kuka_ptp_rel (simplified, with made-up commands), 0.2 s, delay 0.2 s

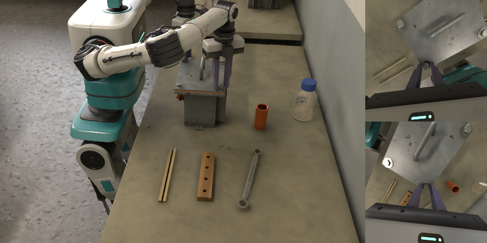R joints 117 28 -101 96 -66 90 -50, 446 -103 1089, 0 0 -100, 90 44 0, 28. L joints 133 31 -105 125 -55 78 63, 298 94 1089, 0 0 -100, -37 -93 0, 28. Torso joints 391. Base. Camera 476 -1282 1784, -11 80 -59, 99 14 0

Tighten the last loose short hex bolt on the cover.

R: PTP_REL {A1 -1.35, A2 0.01, A3 1.86, A4 0.04, A5 -1.18, A6 1.29, A7 -23.34}
L: PTP_REL {A1 4.56, A2 -1.64, A3 -4.39, A4 0.09, A5 2.92, A6 -3.39, A7 21.23}
